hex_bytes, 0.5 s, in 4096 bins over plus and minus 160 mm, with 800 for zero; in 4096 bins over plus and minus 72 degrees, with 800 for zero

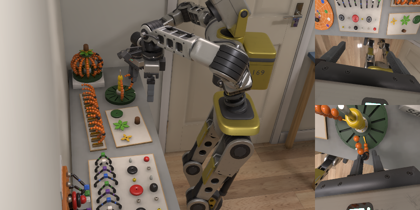R -71 1080 1669, -12 99 -7, -65 -3 76, 23. L 13 752 1106, 0 100 0, -2 0 100, 110. Base. Camera 1160, 3 60 80, 100 -5 0

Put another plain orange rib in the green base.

92981B448805805831C9B800800800800800800000800800800
